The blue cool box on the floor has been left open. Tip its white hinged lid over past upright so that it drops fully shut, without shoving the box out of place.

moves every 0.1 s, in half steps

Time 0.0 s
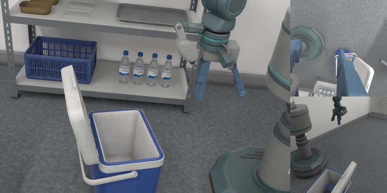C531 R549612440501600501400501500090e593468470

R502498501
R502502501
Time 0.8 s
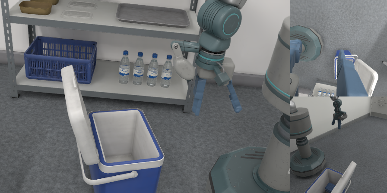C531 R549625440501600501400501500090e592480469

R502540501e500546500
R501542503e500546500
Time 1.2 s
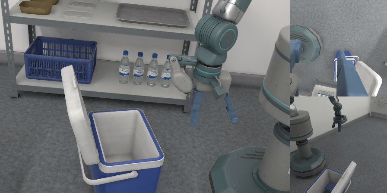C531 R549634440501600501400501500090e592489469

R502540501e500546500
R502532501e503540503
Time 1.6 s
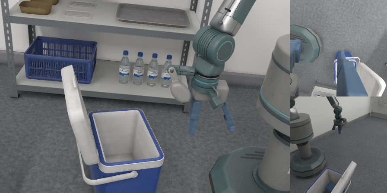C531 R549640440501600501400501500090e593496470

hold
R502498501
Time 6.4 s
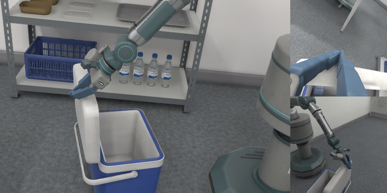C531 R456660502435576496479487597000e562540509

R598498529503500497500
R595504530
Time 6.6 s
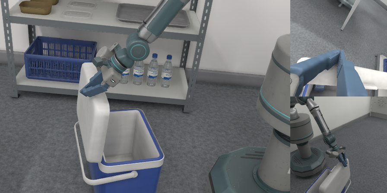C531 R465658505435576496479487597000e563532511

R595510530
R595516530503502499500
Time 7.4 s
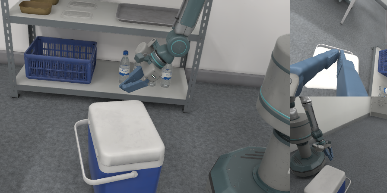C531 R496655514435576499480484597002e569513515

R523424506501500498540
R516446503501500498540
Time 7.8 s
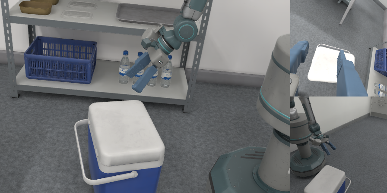C531 R500642515435576499480484597090e574503516

hold
hold
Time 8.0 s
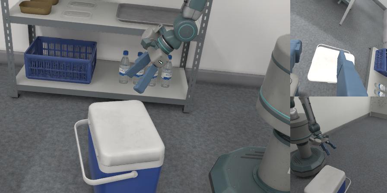C531 R500642515435576499480484597090e574503516

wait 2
R503496499
R503494499
hold
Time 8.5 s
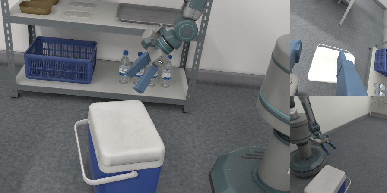C531 R500642515435576499480484597090e574503516

hold
hold
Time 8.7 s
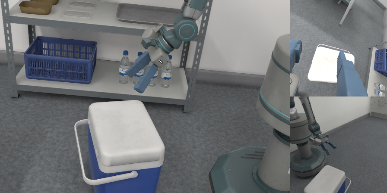C531 R500642515435576499480484597090e575503516

hold
hold
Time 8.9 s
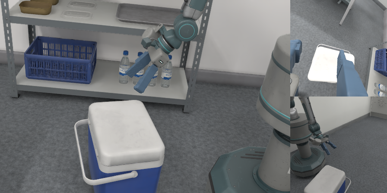C531 R500642515435576499480484597090e575503516

hold
hold
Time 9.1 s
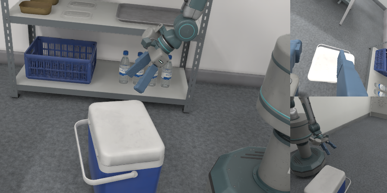C531 R500642515435576499480484597090e575503516

hold
hold
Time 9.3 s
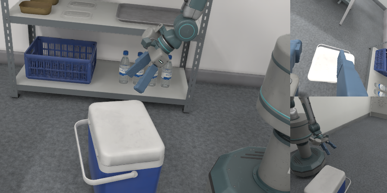C531 R500642515435576499480484597090e575503516

done
